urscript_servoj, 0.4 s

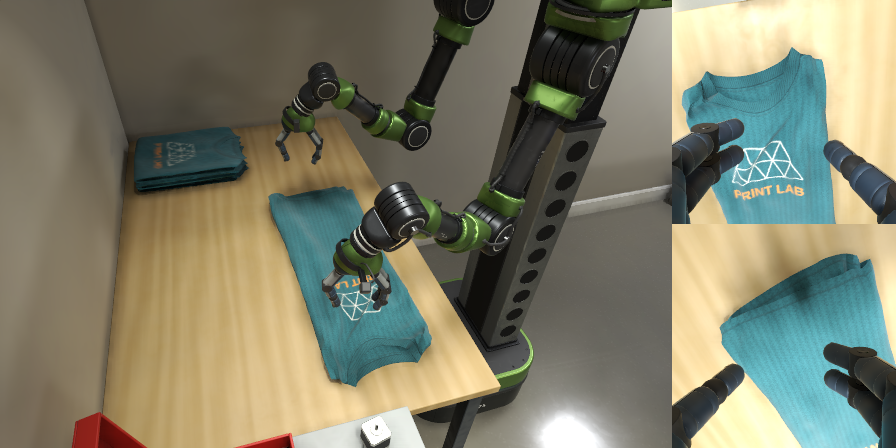R joints -9 13 119 -18 -96 -159, 544 -178 998, -1 0 -100, -94 33 1, 62, tips 0 -40 146, 12 39 147, -12 39 147. L joints 22 18 111 22 -95 153, 556 373 997, -1 0 -100, 97 -23 -1, 62, tips 0 40 145, 12 -39 147, -12 -39 147. Torso joints 639. Base. Camera 778 963 1716, -22 -74 -64, -96 28 1
servoj([-0.1642, 0.2271, 2.0704, -0.3141, -1.6689, -2.7704]) # right
rq_move(129) # right
set_thumb([0.000, -0.040, 0.146]) # right
set_index([0.012, 0.039, 0.147]) # right
set_middle([-0.012, 0.039, 0.147]) # right
servoj([0.3904, 0.3129, 1.9412, 0.3833, -1.6612, 2.6676]) # left
rq_move(129) # left
set_thumb([0.000, 0.040, 0.145]) # left
set_index([0.012, -0.039, 0.147]) # left
set_middle([-0.012, -0.039, 0.147]) # left
set_torso([0.639])
set_base([0.000, 0.000, 0.0000])

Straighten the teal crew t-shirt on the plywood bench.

servoj([-0.1814, 0.1966, 2.1301, -0.3306, -1.6938, -2.7594]) # right
rq_move(128) # right
set_thumb([0.000, -0.041, 0.146]) # right
set_middle([-0.012, 0.040, 0.147]) # right
servoj([0.3925, 0.2901, 1.9934, 0.4025, -1.6869, 2.6644]) # left
set_thumb([0.000, 0.040, 0.146]) # left
set_base([0.000, 0.000, -0.0001])
